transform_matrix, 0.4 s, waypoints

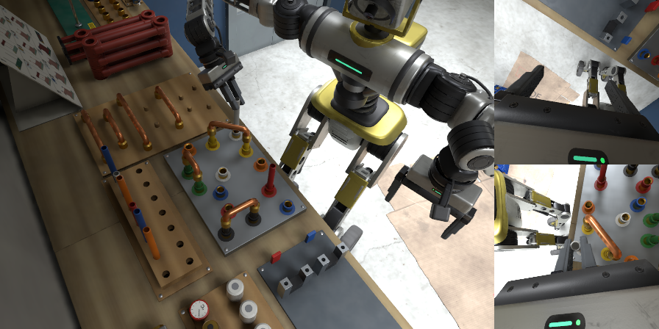R 273 -209 954, -3 59 -81, 100 6 0, 14. L 320 310 1043, 0 0 -100, 0 -100 0, 110. Base. Camera 827 283 1682, -46 -37 -81, -66 75 4
right matrix: -0.052 0.998 -0.034 0.273 0.806 0.062 0.589 -0.209 0.590 0.003 -0.807 0.954; gripper: 0.014
left matrix: 1.000 0.000 0.001 0.320 0.000 -1.000 0.000 0.310 0.001 0.000 -1.000 1.043; gripper: 0.110
base: 0.000 0.000 0.000

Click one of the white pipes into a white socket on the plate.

right matrix: -0.051 0.998 -0.034 0.273 0.806 0.061 0.589 -0.209 0.590 0.003 -0.807 0.929; gripper: 0.000
